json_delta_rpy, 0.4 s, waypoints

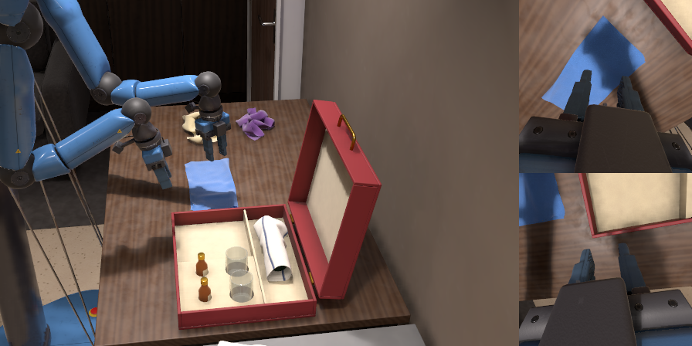R 378 -134 201, 27 7 -96, 2 -100 -7, 34. L 529 40 171, 8 -3 -100, -85 -52 -5, 37. Base. Camera 420 -1666 1172, 12 84 -53, 99 -13 1

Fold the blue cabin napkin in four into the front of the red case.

{"right": {"position": {"x": -1.9, "y": 10.4, "z": 4.7}, "rotation": {"roll": 2.5, "pitch": 2.4, "yaw": -11.9}}, "left": {"position": {"x": 18.5, "y": -16.7, "z": 2.0}, "rotation": {"roll": 1.4, "pitch": 2.2, "yaw": -25.5}}, "base": {"forward": 0.0, "left": -0.2, "turn_left": 0.0}}
